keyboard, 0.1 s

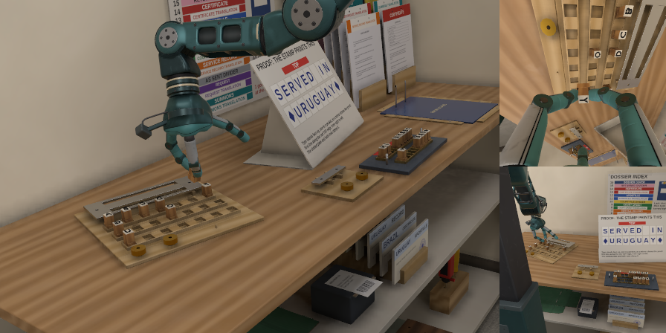R -136 390 1115, 3 96 27, -5 -27 96, 80, tips 0 -14 152, 15 9 150, -99 57 134. Base. Camera 519, -3 34 94, 100 8 0

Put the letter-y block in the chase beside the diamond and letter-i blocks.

> d11 r1 w7 x15
